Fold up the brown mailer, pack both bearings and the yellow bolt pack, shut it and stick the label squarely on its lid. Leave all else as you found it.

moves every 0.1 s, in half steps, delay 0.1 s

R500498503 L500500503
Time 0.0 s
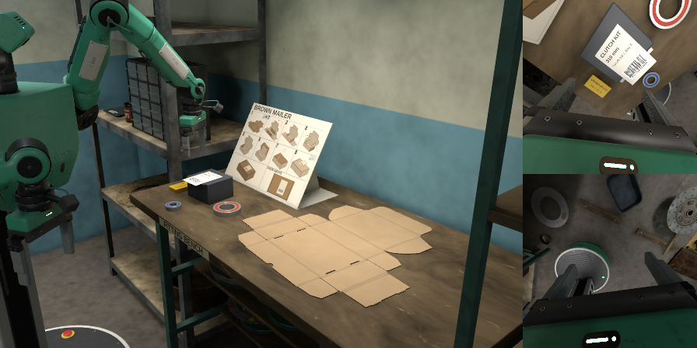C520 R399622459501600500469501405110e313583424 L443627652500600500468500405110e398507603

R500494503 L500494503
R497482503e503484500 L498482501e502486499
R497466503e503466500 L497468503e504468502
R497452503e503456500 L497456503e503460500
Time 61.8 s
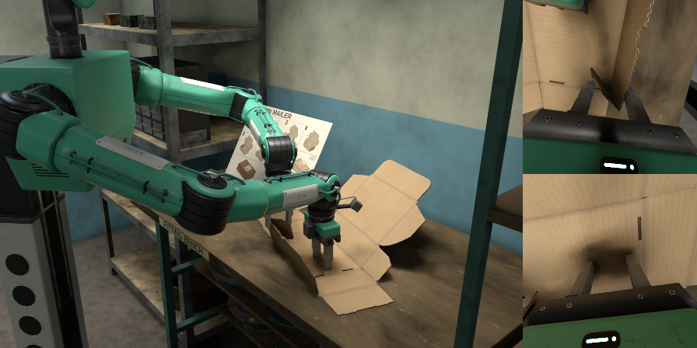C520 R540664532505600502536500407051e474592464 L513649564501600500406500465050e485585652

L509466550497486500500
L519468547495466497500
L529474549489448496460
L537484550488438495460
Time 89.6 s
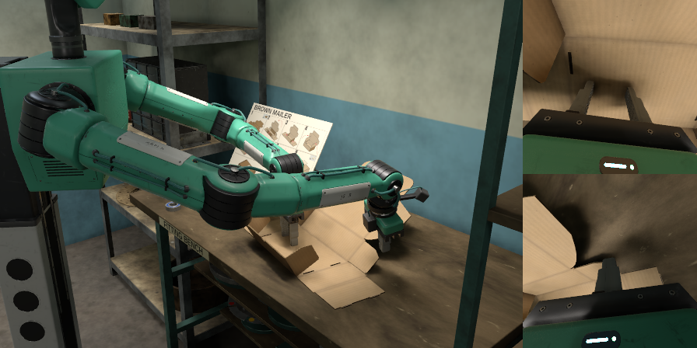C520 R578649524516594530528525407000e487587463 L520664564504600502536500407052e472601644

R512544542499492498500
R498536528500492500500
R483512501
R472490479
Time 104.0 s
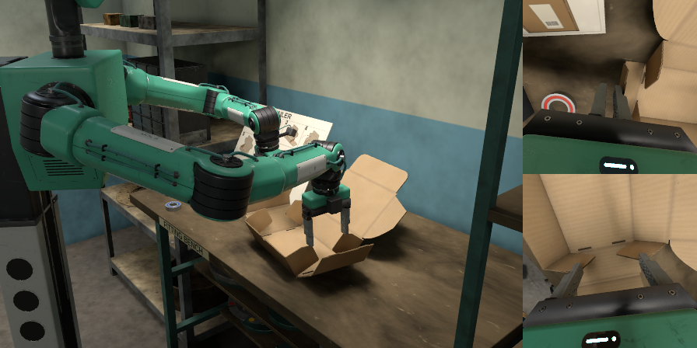C520 R541643527508600503589492545081e483578448 L513637597517598504545495411034e460590676

R486532499500500503463 L531516432464498470500
R486538496495500512500 L519514458476500478500
R490534498493500516472 L506506485491500492500
R492528496493500514500
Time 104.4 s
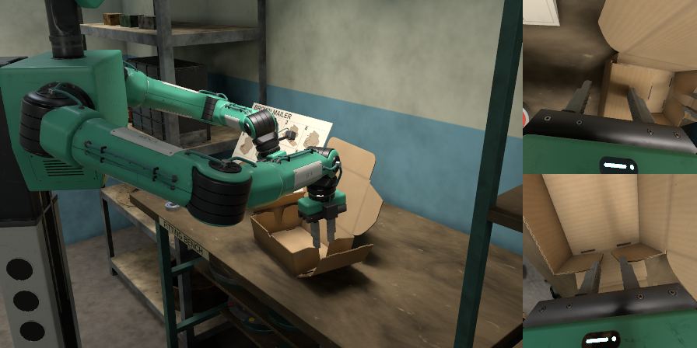C520 R539647526504600501589496545020e483580450 L518638585534593486543471414060e457596675

R496514498
hold
hold
hold
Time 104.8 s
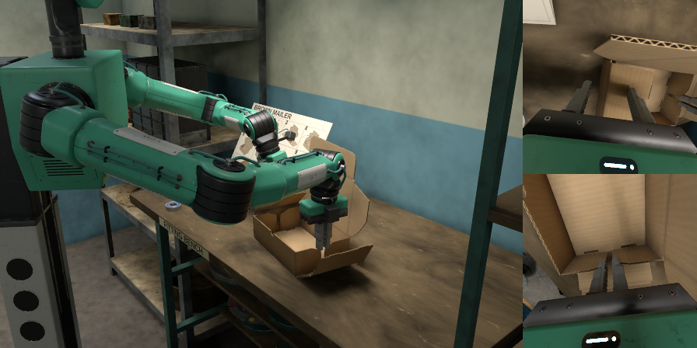C520 R539649526500600499589500545009e484580451 L518638585534593485543471415060e457596675

L509518479487496485506e487518503
L519536460475494471504
L517540462478494471500
L511534470491494477495
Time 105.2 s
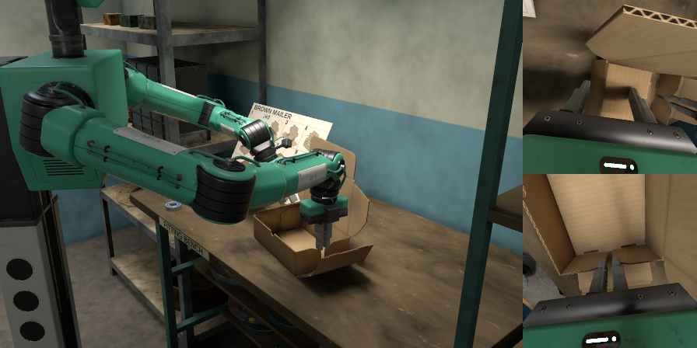C520 R539649526500600499589500545009e484580451 L521644580549584476540454421064e453603675

L506530479506492485500
L502530490518492490491
L499528498530492493500
L497528503537492495487e535502455
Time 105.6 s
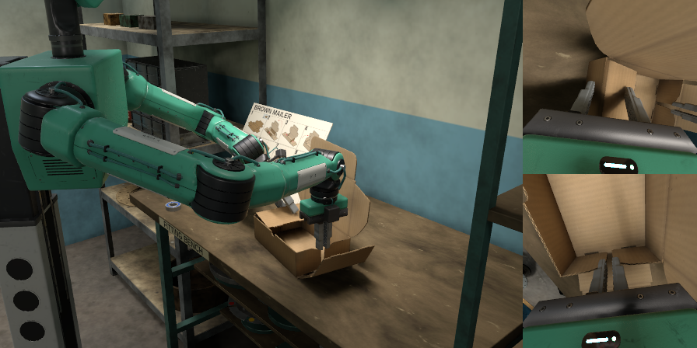C520 R539649526500600499589500545009e484580451 L522650578557581488541460418050e455608669

L497524505541492496500e538496449
L497520505546494498500e540496442
L497518505553496497500e542494433
L497516505557498499500e543492427
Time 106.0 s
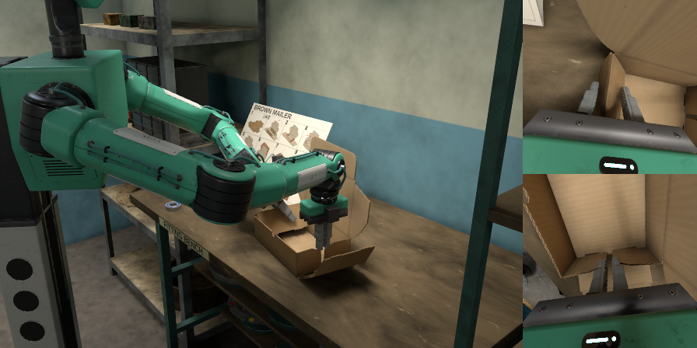C520 R539649526500600499589500545009e484580451 L521655579559577523544493410037e463607657

L496508508553500507500e538486431
L495504512545500517497e532484444
L494504515527498514500
L493504516511498507473
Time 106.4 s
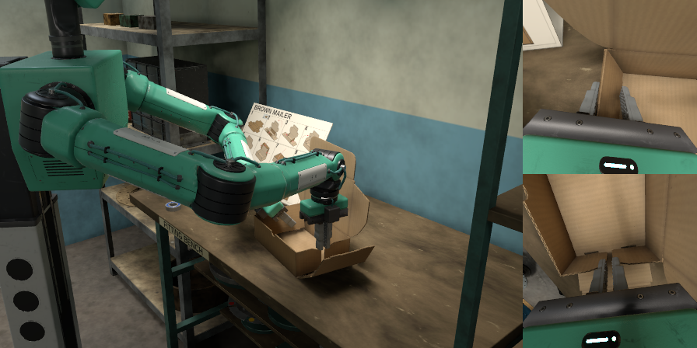C520 R539649526500600500589500545010e484580451 L521656580554573543543520412035e470604646

L493502516
L496504511
hold
L498504510504498502500
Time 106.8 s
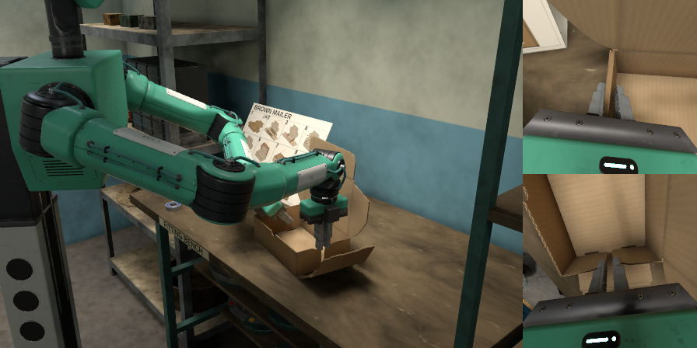C520 R539649526500600500589500545011e484580451 L520656581554573541543518411016e469604648

L498504507497498500500
L498504507493496498500
L498506507492496496500
L498508507495496497500
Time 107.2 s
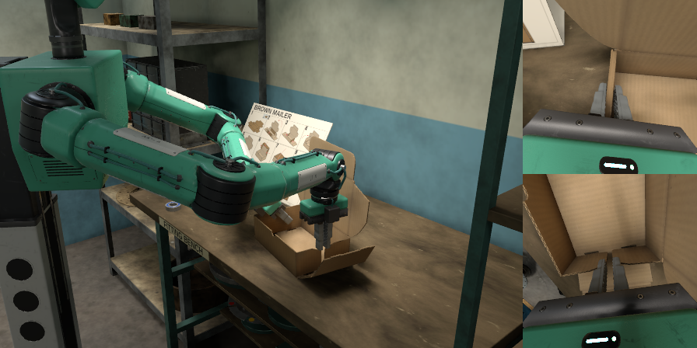C520 R539649526500600500589500545011e484580451 L520656581557574535543509410011e467605651

L498514507500496500500
L498520507
L498524507
L498528507505498503500
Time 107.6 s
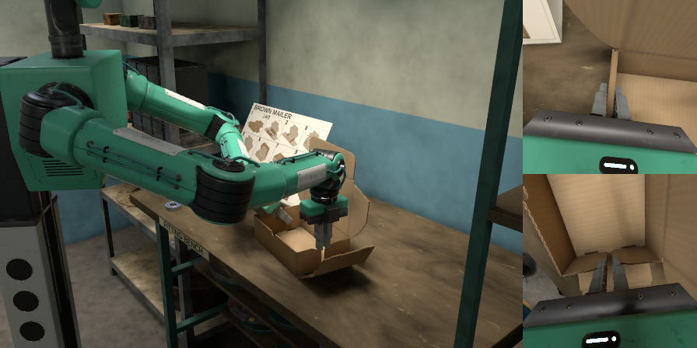C520 R539649526501600500589499545011e484580451 L520657581559574533544506410011e466606652

L498528507
R497510500 L498528507507498505510
R497502500 L496530508511498507504
R497490500 L498528507515498508500
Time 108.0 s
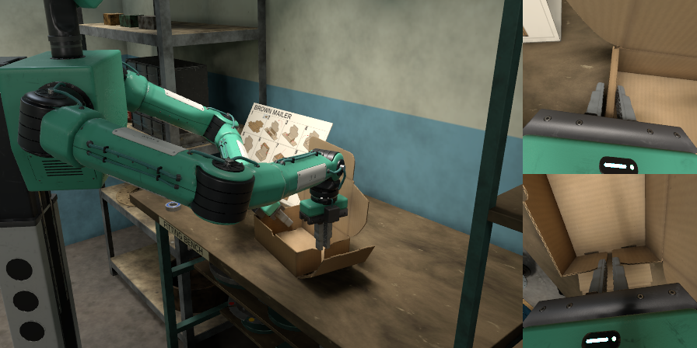C520 R539649526500600499589500545010e484580452 L520658581557575534543508410016e466606651

R499468498500504500500 L498528510
R502448496502514499489e503474495
R514436486503544497500e499466483 L498528510
R529434470506574495500 L498526510506496498496
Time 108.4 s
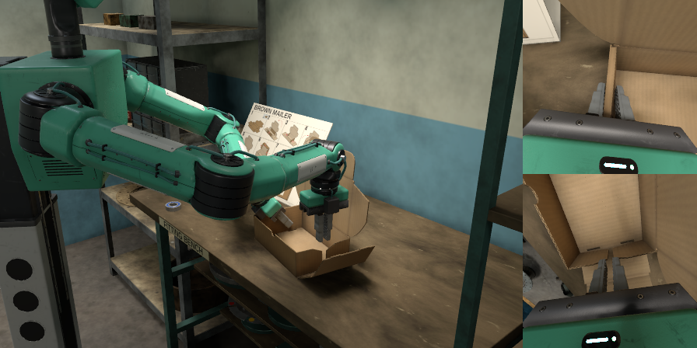C520 R540639524501600500595498531000e484575449 L520658581556575535542511410017e466606650

R543442455506588492500 L499524508494496492509e492508506
R553454445506592492500 L500522506484496487500
R556464439506592492500 L500520506488498489500
R556474439506592492500
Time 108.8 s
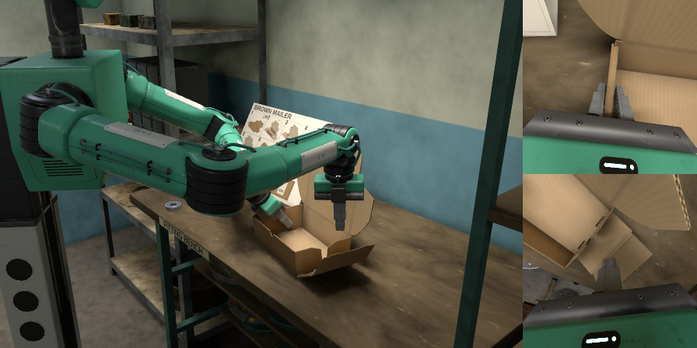C520 R550629513508600503593493464000e482572443 L520659581558577529544501410016e465607654

R552494443506592492500e495498491 L501518507
R542516454506586492500
R530528467505568493500 L501512507502500493500
R515528484503544495500 L499506508
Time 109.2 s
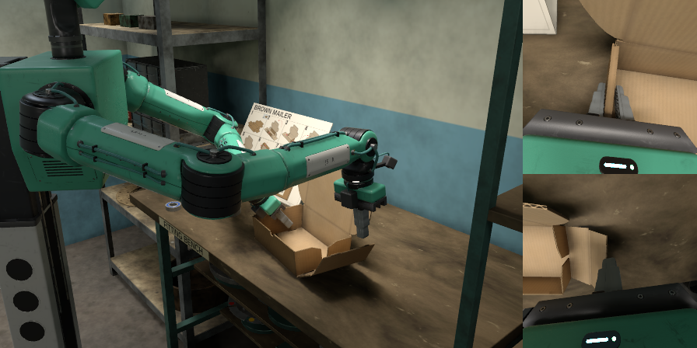C520 R560631502514599501554493416000e480574442 L520659580557577529544500410016e465607654

R506518495500522497500
L501508507
hold
hold
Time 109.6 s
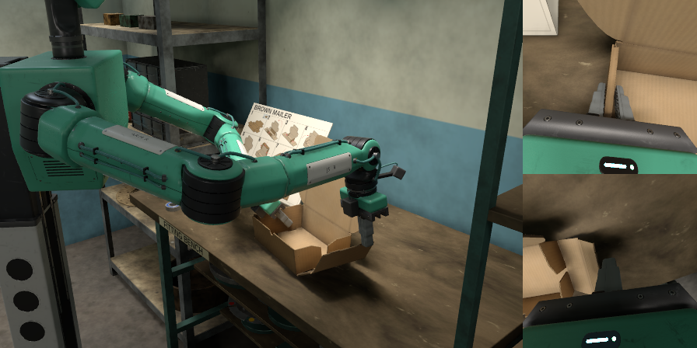C520 R561633501515599500545493411000e480575442 L520658581558576529544500410016e465607654

R498498501
hold
R500498503
hold
R498498504
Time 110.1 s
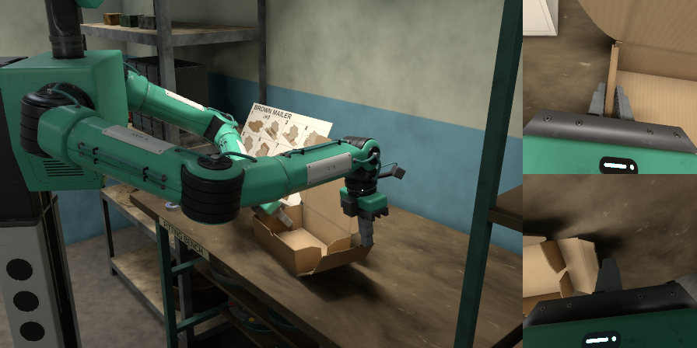C520 R561633501515599500545493411000e480575442 L520658581558576529544500410016e465607654

hold
hold
hold
L502504506509500498500
L502498506515500503500
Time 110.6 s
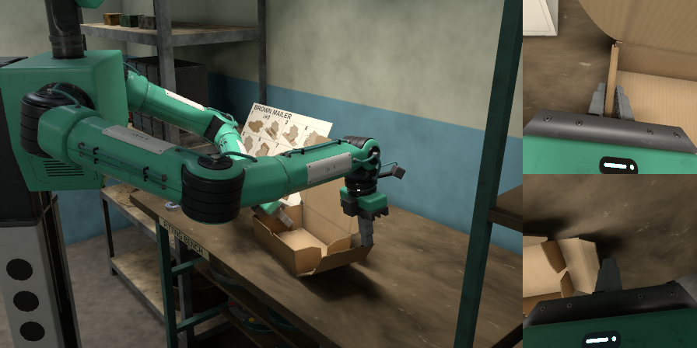C520 R561633501515599500545493411000e480575442 L520658581558576530544501410016e465607653

L502494506519500504500
L501492507521500506500
R498498501
L497496503
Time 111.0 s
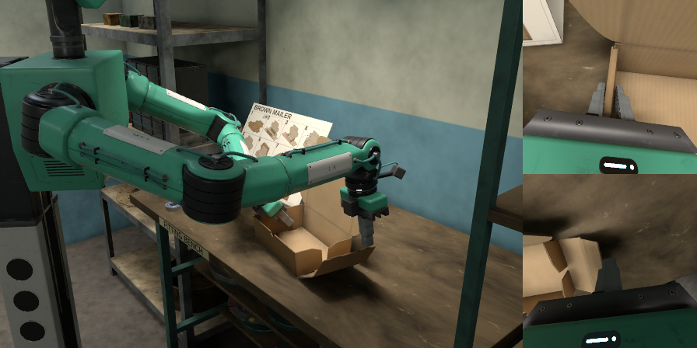C520 R561633502515599500546493411000e480575442 L521657582554574539544515411017e468605649

hold
L496498501502500499495
hold
L498500501
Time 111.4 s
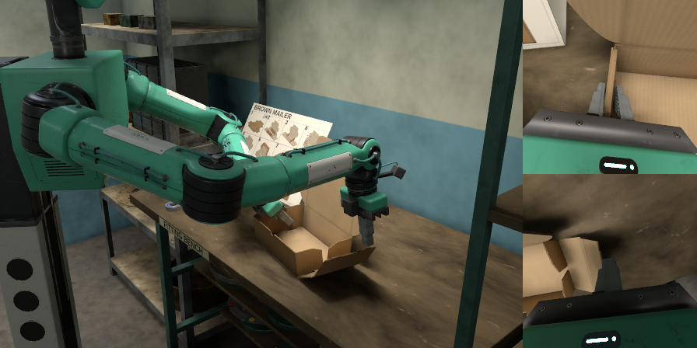C520 R561633502515599500546493411000e480575442 L520657582555574540544515411015e468605649

hold
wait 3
L498502501
L498504501
L497508503
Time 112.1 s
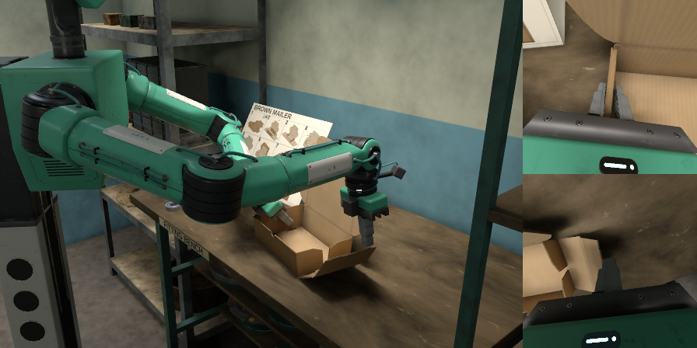C520 R561633502515599499546493411000e480575442 L520657582555574539544514411015e467605649

L497514503e504500492
L497520503
L497524503504498502510
L497528503
L497530503
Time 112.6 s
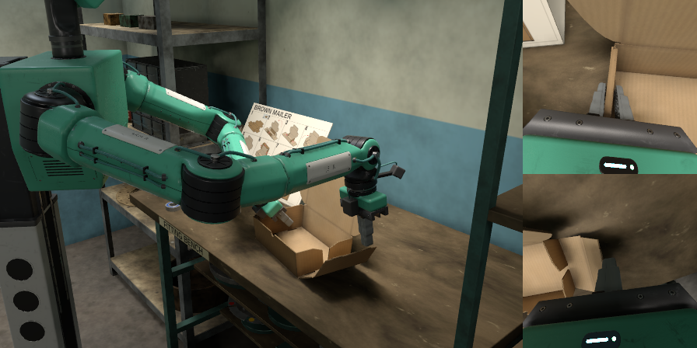C520 R561633502515599499546493411000e481575442 L520658582554574539544514411025e468605649

L500526503504500499490
hold
hold
hold
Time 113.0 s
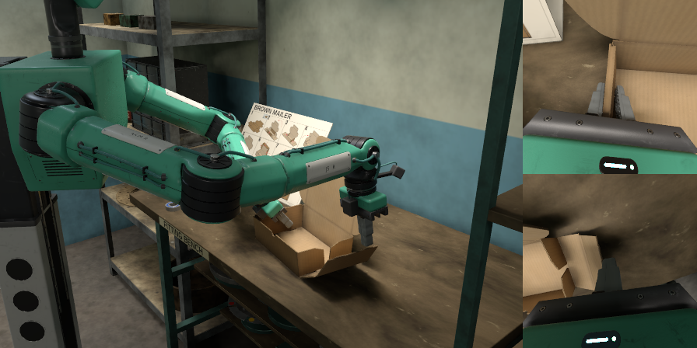C520 R561633502515599500546493411000e481575442 L520659581553576538544514411018e467606649

hold
hold
R486490517497468503500 L501516504
R473484533497436505540 L502510506
R465484545495424507540e508486509 L504508505
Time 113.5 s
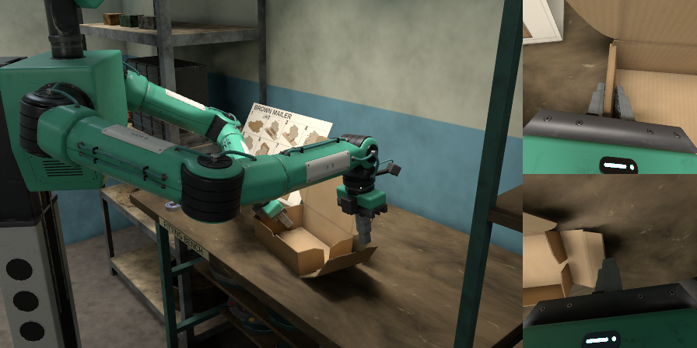C520 R558632505513599501565492424000e481575442 L520659581552576538544514411017e467606649

R460488549494424508540
R457494552494424508540
R457502552495424507523
R457510552495424507500
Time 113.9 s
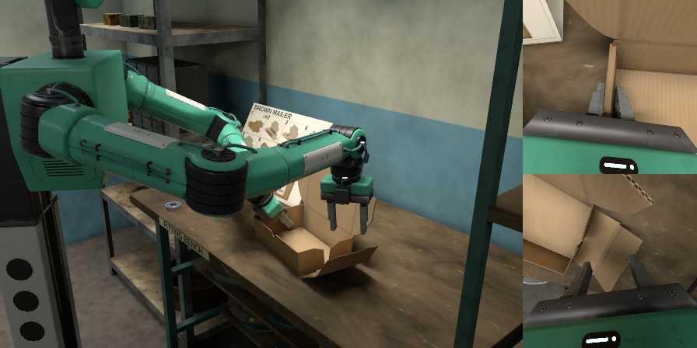C520 R549631516507600503596494473063e482573445 L520659581553576538544514411017e467606649

R459516548494424508500
R467528538494424508500e512502527
R475538529495426507500
R481538518497444505500
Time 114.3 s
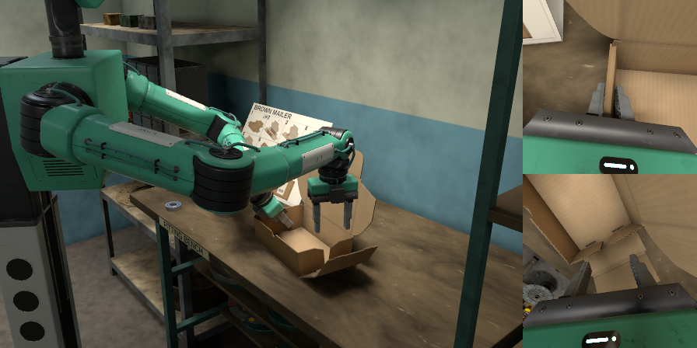C520 R542637524501600500595499530063e485574450 L520659581553576538544514411017e467605649

R489534509498464504500
R497536503498482501500
R498536501498494501500 L501508504506500495503
R498526501 L503502503501498492500
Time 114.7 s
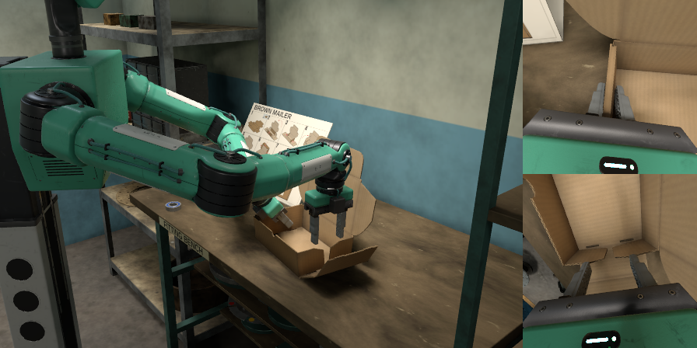C520 R541645525499600499589501546063e485578452 L520658581553576538544514411020e467605649

R498516501 L504496502497496490500
R498508501 L503494503498496491500
R497510503500500500495 L501494502
R497510503500498500500
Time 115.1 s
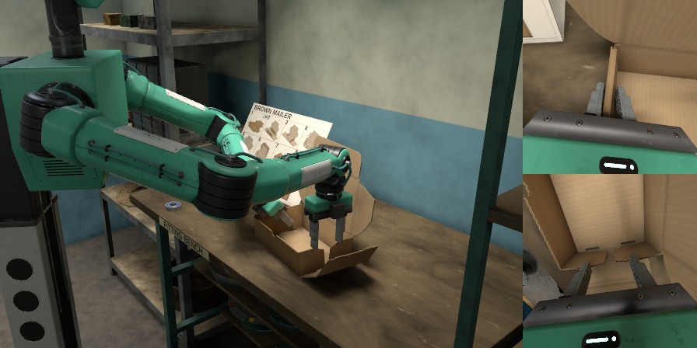C520 R541646526499600499588501547057e485579452 L521657581555575538546511412020e467606650

R495510504500498500494
R495512504
R497512503502500499494 L500500503500500500497
hold
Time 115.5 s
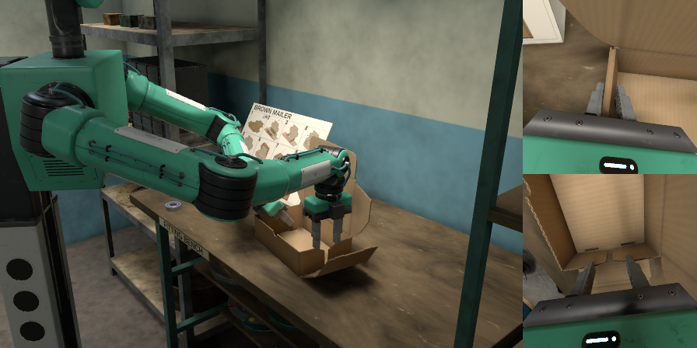C520 R541647526500600500588500547043e485579452 L521657582555575538546511412018e467606650

R498510501 L500500500502500499494
L500500503506500500500
L497500503510500505500
L497500503508500504500
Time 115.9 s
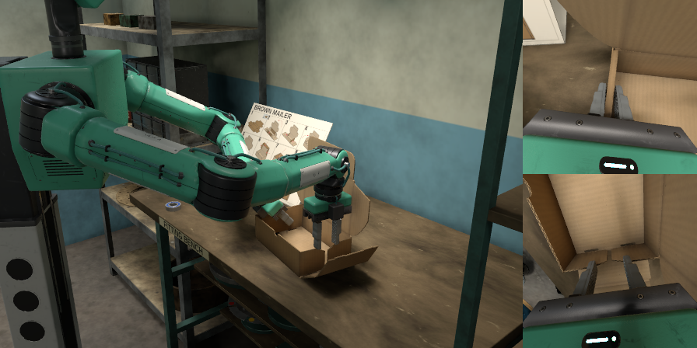C520 R541647526500600500588500547043e485579452 L520657582554574540546514412015e467605649

hold
L498504504504500502510
L498506504
L498512501
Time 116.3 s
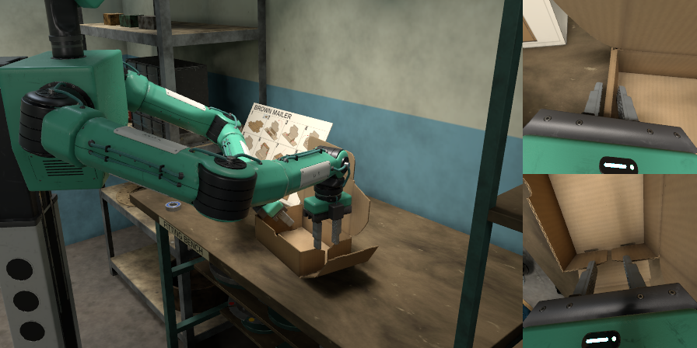C520 R541647526500600500588500547043e485579452 L520657582554574541545515412025e468605649

L498516501
L498520501502500499490
L500522503
R497510500 L498526507e500504494
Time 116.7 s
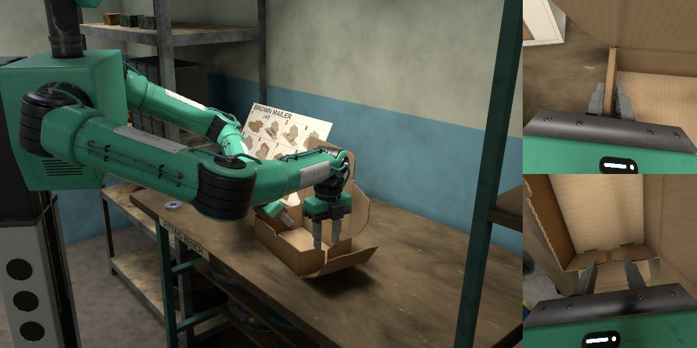C520 R541647526500600500588500547043e485579453 L520658582553575540545514412018e467606648

L498528507
hold
hold
hold
L500512506
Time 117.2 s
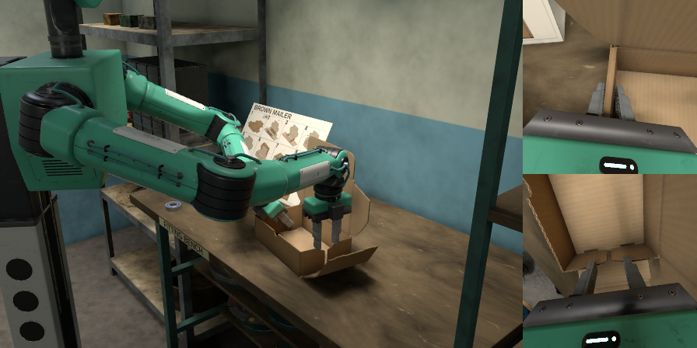C520 R541647526501600500588500547043e485579453 L520658581553575539545514412018e468605649

L500500506506500498522
L501492502509500498500
L505486496
L505488496506500498500
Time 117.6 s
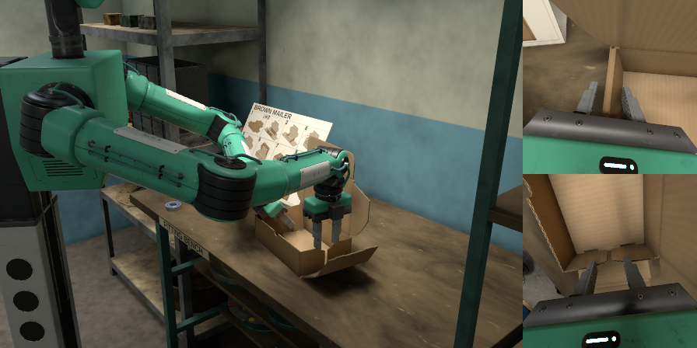C520 R541647526500600500588500547043e485579452 L521657581553574541545516412040e468605647

hold
hold
hold
hold
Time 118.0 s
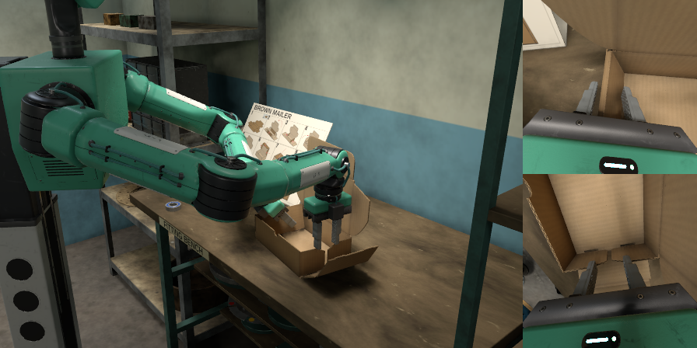C520 R541647526500600500588500547043e485579452 L521656581553573542545517413040e469605647

hold
L500500503
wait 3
L500502500504500502494
L500502500507498502468
L498500504504498502500
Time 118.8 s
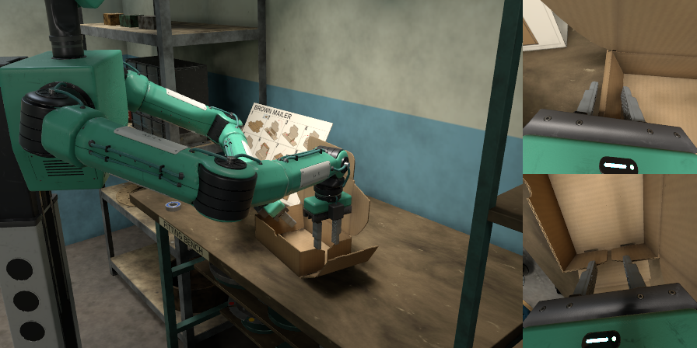C520 R541647526500600500588500547043e485579452 L521657581552573544545520413025e469605646

L497500505
L495504510
L495504510
L496504508500498500500
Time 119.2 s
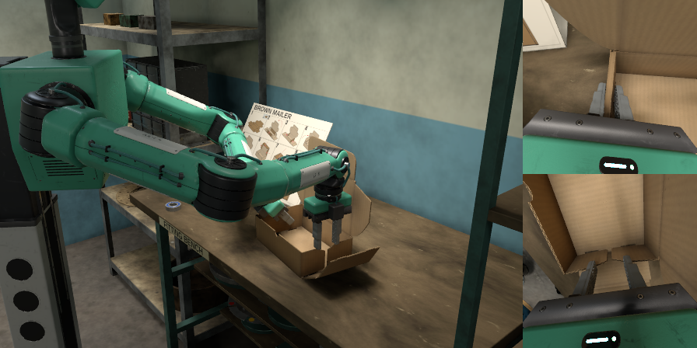C520 R541647526500600500588500547044e485579452 L521656581554573542545517412015e469605647

L498502507495498497500
L498504507495496497500
L498504507496496498500
L498504507499496498500
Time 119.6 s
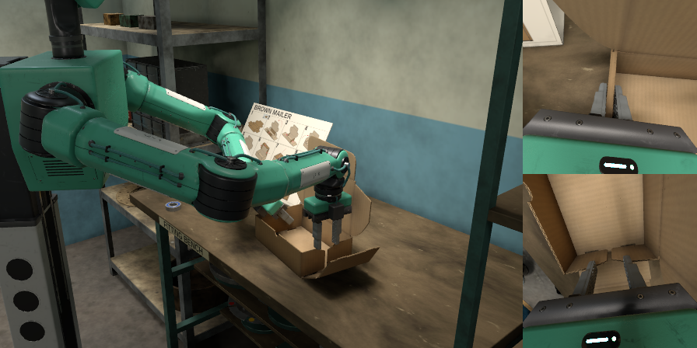C520 R541647526500600500588500547044e485579452 L521656581557574536545508411011e466606651

L496502508504496502497e505494496
L498506510508498504500
L498514510512498505500
L496518511515498508500
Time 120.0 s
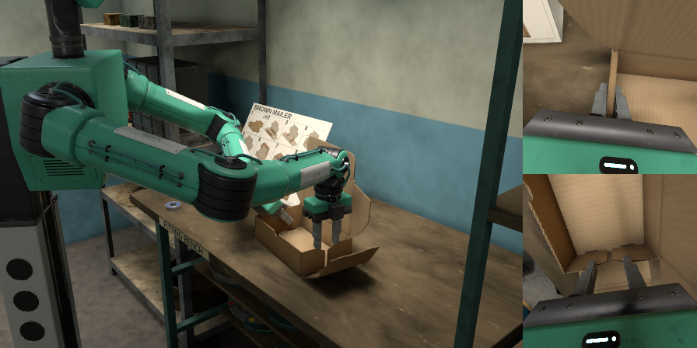C520 R541647526500600500588500547044e485579452 L521657581557574536545508411011e467605650

L494524515518498509500
L493528516520496512500
L491532518520496512500
L493532516516496510500
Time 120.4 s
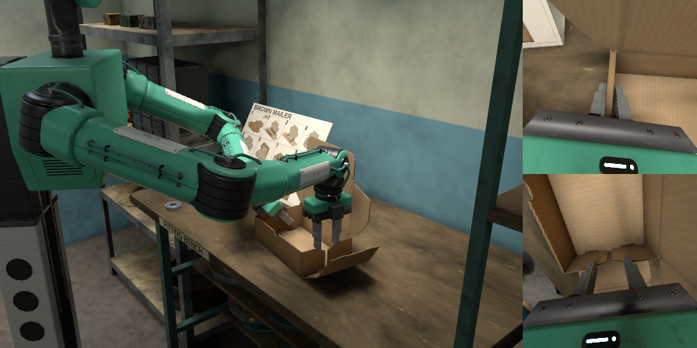C520 R541647526501600500588499547044e485579453 L521657581555573540545515412014e468605648

L493532516
hold
hold
L493534516511496507504
L494534515
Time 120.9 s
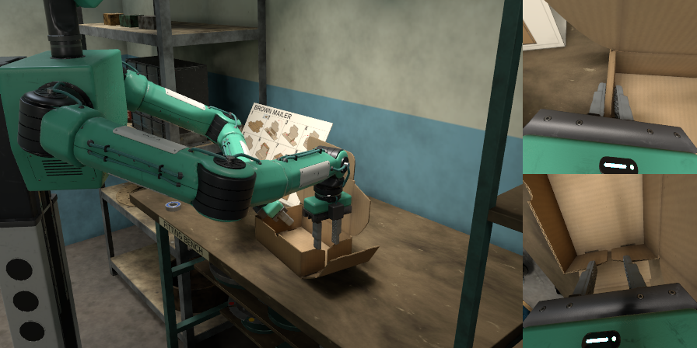C520 R541647526501600500588499547044e485579453 L521657581555573541544516412015e468605648

L494532515509496508500
L494530515508496506504
hold
L494530515508496506506
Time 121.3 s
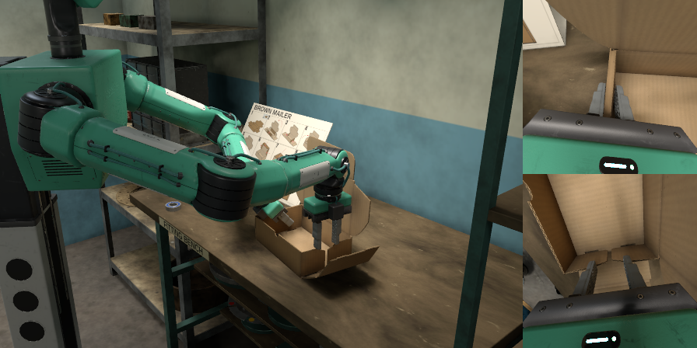C520 R541647526501600500588499547043e485579453 L521657582554573541545517412016e468605648

L494532515507496505500
L496530514
L496528514507498502500
L496528514
